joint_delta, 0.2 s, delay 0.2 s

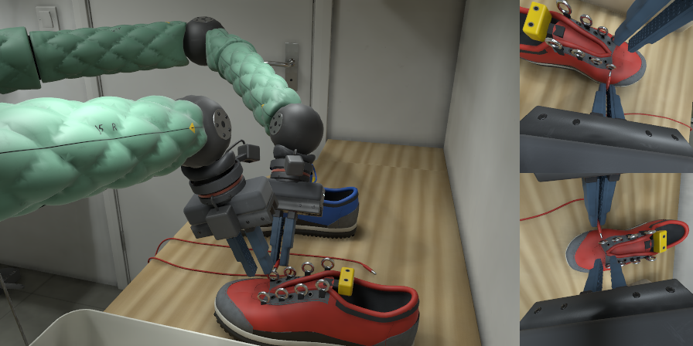R joints 103 39 -106 113 76 -70 -7, 774 -86 109, 35 7 -93, 93 -11 34, 14. L joints 95 35 -103 97 -64 53 -45, 796 -11 73, -7 -55 -83, -99 12 0, 4. Torso joints 546. Base. Camera 862 -610 467, -15 91 -38, 99 15 -1

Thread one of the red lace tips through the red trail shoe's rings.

R486486498486487507505500 L499491501500496490514496 B500500500
